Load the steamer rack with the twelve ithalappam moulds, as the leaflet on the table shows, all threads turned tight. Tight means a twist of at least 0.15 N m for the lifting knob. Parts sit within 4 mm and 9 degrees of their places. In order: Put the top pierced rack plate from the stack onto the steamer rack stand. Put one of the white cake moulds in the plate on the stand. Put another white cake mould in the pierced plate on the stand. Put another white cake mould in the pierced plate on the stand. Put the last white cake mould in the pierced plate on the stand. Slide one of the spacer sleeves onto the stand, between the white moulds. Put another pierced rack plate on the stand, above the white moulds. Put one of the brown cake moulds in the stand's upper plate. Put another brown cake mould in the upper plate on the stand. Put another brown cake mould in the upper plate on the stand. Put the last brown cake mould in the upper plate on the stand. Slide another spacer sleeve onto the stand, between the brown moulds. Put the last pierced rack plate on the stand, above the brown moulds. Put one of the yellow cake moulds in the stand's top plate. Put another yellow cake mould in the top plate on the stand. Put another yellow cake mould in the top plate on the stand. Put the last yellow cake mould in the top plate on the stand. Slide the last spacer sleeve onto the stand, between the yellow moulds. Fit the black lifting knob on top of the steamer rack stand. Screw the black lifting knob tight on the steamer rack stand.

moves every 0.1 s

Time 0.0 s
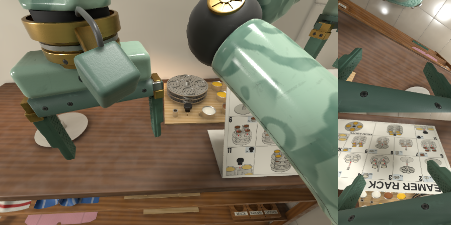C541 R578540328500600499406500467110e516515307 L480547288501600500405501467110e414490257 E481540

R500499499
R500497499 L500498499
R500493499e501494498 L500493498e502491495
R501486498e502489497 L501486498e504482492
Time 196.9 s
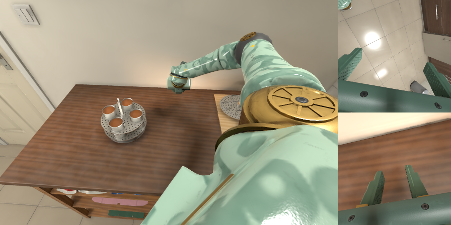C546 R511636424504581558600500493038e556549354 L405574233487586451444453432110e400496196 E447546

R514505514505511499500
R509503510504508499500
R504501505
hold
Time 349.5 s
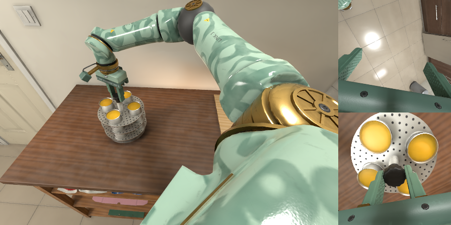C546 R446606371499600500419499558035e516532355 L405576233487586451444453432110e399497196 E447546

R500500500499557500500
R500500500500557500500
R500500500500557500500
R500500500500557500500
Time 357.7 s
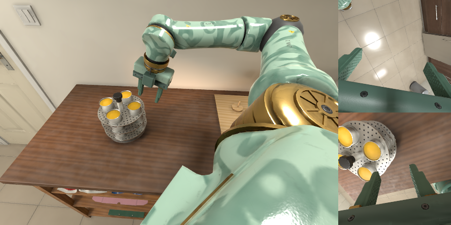C546 R480591356475596510592527470052e566539350 L405575233487586451444453432110e399497196 E447546

hold
hold
hold
hold
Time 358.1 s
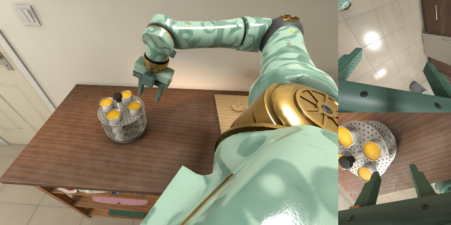C546 R480591356475596510592527470052e566539350 L405575233487586451444453432110e399497196 E447546

hold
hold
hold
hold
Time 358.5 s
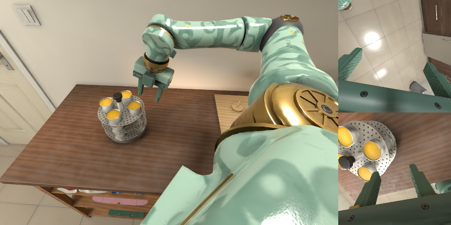C546 R480591356475596510592527470052e566539350 L405575233487586451444453432110e399497196 E447546

done
